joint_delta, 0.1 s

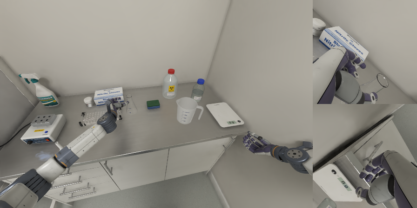R joints 27 80 -64 87 -47 5 -74, 553 -505 46, 91 40 -8, 3 -26 -97, 18, tips 15 30 125, 21 63 126, 4 64 125, -12 63 122, -28 65 109. L joints 27 37 -40 93 -24 -41 153, 707 249 141, 82 -51 -26, -53 -85 0, 38, tips 15 -11 125, 15 -83 126, 6 -44 75, -10 -40 66, -22 -39 60. Torso joints 829. Base. Camera 134 5 637, 74 4 -67, 5 -100 0

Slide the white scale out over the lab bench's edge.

R692527296529299485647496t500502500i500498500m500498500r500499500l500499500 L500500500501500500500501t500500500i500500500m500500500r500500500l500500500 B500500500
